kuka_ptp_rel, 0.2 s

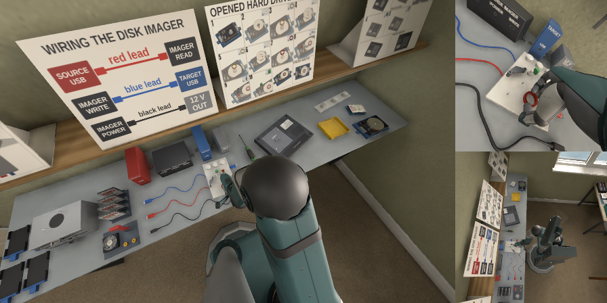R joints -92 44 133 -35 9, 28 435 11, -10 1 -100, 10 100 0, 17, tips 17 24 106, 17 67 108, 6 44 67. Torso joints 629. Base. Head 68 62. Camera -36 233 801, 18 43 -88, 93 -38 0

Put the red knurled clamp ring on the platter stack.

PTP_REL {A1 0.28, A2 -3.43, A3 1.27, A4 2.17, A5 -0.22}
GRIP(13.7)
